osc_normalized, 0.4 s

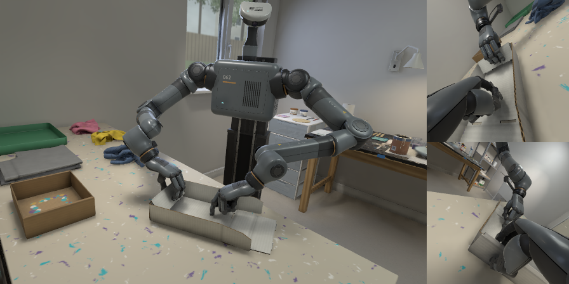R 504 -103 39, 0 15 -99, -4 99 15, 26, tips 17 28 123, 26 69 125, 6 70 125, -15 70 121. L 501 97 14, 5 -9 -99, -48 87 -10, 0, tips 35 -77 94, 28 -91 126, 6 -40 65, -13 -38 60. Base. Camera 1173 294 482, -89 -34 -31, -38 92 7

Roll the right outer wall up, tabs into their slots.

[0.000, 0.000, 0.000, 0.000, 0.000, 0.000, 0.79, 0.005, 0.036, -0.017, 0.000, -0.011, -0.004, 0.000, 0.000, 0.000, 0.001, -0.014, -0.003, 0.272, -0.323, 0.269, 0.073, 0.028, -0.200, 1.00, 0.000, 0.000, 0.000, 0.012, -0.130, -0.019, 0.000, 0.000, 0.000, 0.000, 0.000, 0.000, 0.000, 0.000, 0.002]
